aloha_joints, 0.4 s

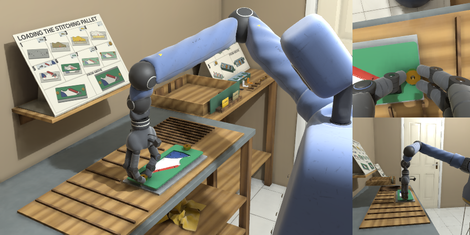R joints 117 33 -112 114 -75 17 91, 696 -131 59, 0 0 -100, 22 97 0, 18, tips 0 -20 177, 15 19 177, -15 20 178. Torso joints 477. Base. Camera -132 906 826, 51 -77 -39, -84 -54 -3
[2.036, 0.578, -1.951, 1.984, -1.309, 0.301, 1.596, 0.12, 0.000, -0.020, 0.177, 0.015, 0.019, 0.177, -0.015, 0.020, 0.178, 0.477, 0.000, 0.000, 0.000]

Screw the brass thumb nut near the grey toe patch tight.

[2.000, 0.585, -1.902, 1.976, -1.350, 0.294, 2.350, 0.01, 0.000, -0.013, 0.175, 0.015, 0.014, 0.176, -0.015, 0.015, 0.176, 0.478, 0.000, 0.000, 0.000]
